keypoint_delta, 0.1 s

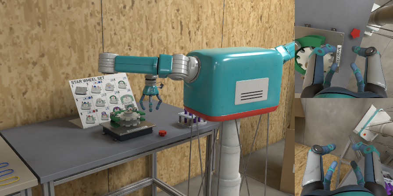R 631 492 1895, 1 100 0, -96 1 -27, 56, tips 0 -35 123, 34 0 123, 0 35 123, -34 0 123. L 15 485 1637, 0 100 -1, 100 0 1, 55, tips 0 34 123, 34 0 123, 0 -34 123, -34 0 124. Base. Camera 1494, 0 25 97, 100 0 0

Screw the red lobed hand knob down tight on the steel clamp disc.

R500500500496500499504500501i500500500m500499500r500500500 L543514495504501507496501493t500500500i500500500m500500500r500500500 B500500500
